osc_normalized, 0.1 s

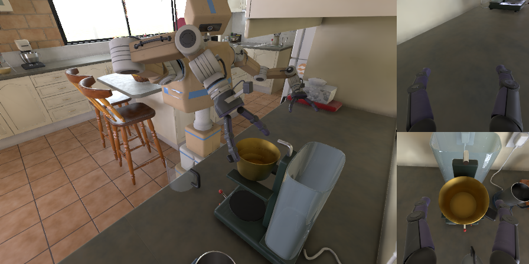R 557 -398 279, 70 0 -72, 0 -100 0, 126, tips 0 -74 146, 0 74 146. L 480 366 74, 59 -67 -45, -76 -65 -4, 126, tips 0 75 146, 0 -74 147. Camera 734 -768 562, -60 59 -54, 71 70 -3

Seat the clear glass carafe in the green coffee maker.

[-0.004, 0.000, 0.003, 0.000, 0.000, 0.000, -1.00, 0.000, 0.000, 0.000, 0.000, 0.000, 0.000, 0.000, 0.000, 0.000, 0.000, 0.000, 0.000, -1.00, 0.000, 0.000, 0.000, 0.000, 0.000, 0.000]
